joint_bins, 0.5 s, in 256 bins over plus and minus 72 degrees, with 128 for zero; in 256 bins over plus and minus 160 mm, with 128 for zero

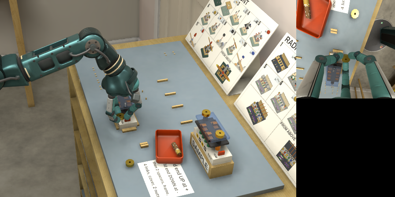R joints 27 11 95 -13 -69 -160, 452 -212 941, 0 0 -100, -70 72 0, 17, tips 0 -16 152, 14 8 152, -16 9 152. Torso joints 824. Base. Camera -174 -954 1737, 56 57 -61, 72 -69 2

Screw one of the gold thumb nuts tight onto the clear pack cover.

106 137 127 134 122 118 5 128 128 128 128 128 128 128 128 128 128 128 128 128
